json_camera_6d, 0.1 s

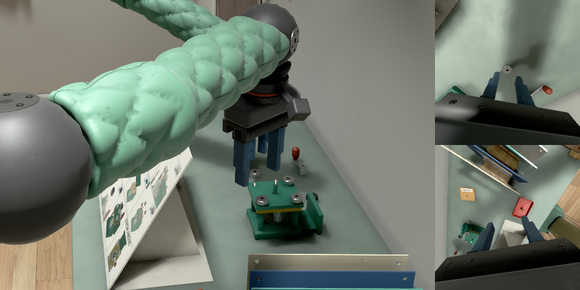R 61 36 1080, -3 88 47, -72 31 -63, 58. L 89 14 1656, -2 89 46, 65 -34 68, 33. Camera 845, 2 -89 -46
{"right": {"position": [0.061, 0.036, 1.080], "rotation": [0.698, 0.349, -0.625, -0.716, 0.309, -0.627], "gripper": 0.058}, "left": {"position": [0.089, 0.014, 1.656], "rotation": [-0.758, -0.314, 0.571, 0.652, -0.340, 0.678], "gripper": 0.033}}

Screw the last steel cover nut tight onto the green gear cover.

{"right": {"position": [0.061, 0.036, 1.079], "rotation": [0.698, 0.349, -0.625, -0.715, 0.309, -0.627], "gripper": 0.058}, "left": {"position": [0.089, 0.018, 1.658], "rotation": [-0.758, -0.315, 0.572, 0.652, -0.339, 0.678], "gripper": 0.034}}
